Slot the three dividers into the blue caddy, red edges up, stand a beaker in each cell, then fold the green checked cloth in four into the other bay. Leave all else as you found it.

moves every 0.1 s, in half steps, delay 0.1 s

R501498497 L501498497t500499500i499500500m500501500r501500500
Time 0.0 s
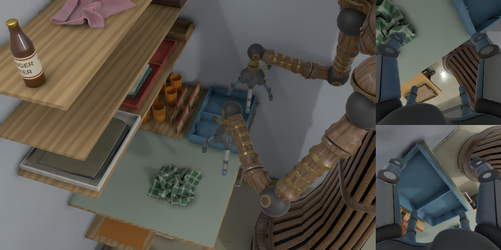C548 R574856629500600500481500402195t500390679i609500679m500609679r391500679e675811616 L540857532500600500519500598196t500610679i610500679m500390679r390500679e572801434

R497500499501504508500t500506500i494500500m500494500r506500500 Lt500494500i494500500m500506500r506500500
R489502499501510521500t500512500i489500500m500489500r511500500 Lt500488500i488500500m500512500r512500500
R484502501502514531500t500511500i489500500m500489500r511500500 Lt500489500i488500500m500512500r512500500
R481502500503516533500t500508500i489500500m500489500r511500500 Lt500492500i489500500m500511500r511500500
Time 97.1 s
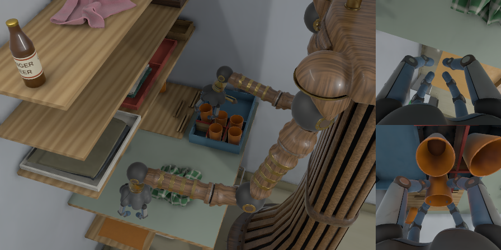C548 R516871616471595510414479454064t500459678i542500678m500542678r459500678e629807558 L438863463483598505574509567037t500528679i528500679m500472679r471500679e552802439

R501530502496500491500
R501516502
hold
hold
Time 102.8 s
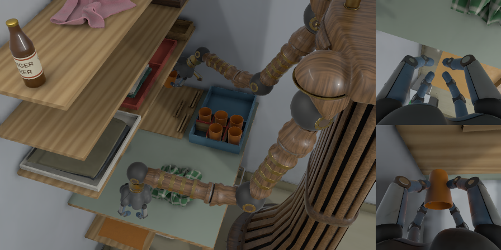C548 R470866680437574525425453453064t500460678i541501678m501543677r457499677e579797585 L438863463483598505574509567037t500528679i528500679m500472679r471500679e552802439

R552462418498498496500
R543464411498498496500
R539466406498498494500
R538464404496498495500
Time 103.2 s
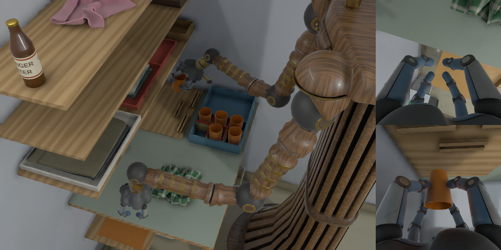C548 R481859665439576524425454453064t500460678i541501678m501543677r457499677e596804573 L438863463483598505574509567037t500528679i528500679m500472679r471500679e552802439

R539464406496498495500t500514494i479496491
R539470406498496494500
R540478403497496493500
R539488401495498493500
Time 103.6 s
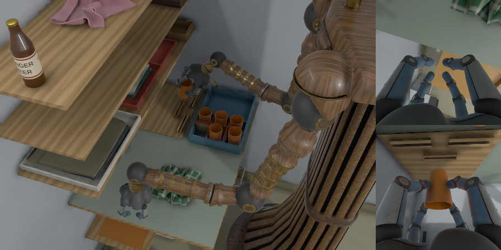C548 R489852644442579522423457453064t500460678i541500678m501543677r457499677e612807565 L438863463483598505574509567037t500528679i528500679m500472679r471500679e552802439

R541496401495498493500
R541502401497498493500
R540504399498498494500
R541504401498498494500e562492492
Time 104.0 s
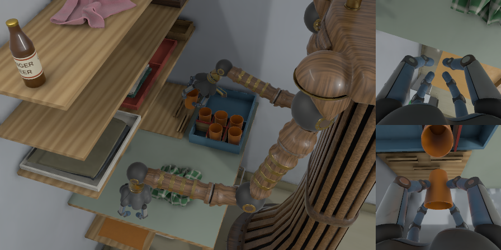C548 R499851620447582520421460453064t500460678i541500678m501543677r457499677e627807559 L438863463483598505574509567037t500528679i528500679m500472679r471500679e552802439

R542504403495496493500
R541506405495496493500
R536512414498498494500i479495491r517502494
R522524448498500496500
